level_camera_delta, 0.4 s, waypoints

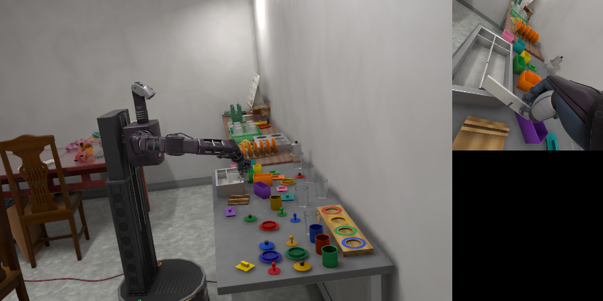R 12 632 1891, 3 100 5, 47 -6 88, 0, tips 12 32 104, 20 44 106, 5 45 105, -8 33 49, -18 33 44. Base. Camera 752, -3 25 97, 99 11 0

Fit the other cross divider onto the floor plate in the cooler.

R487493515500537500500t502511496i499495498m500496498r500501498l500501499 B500500500
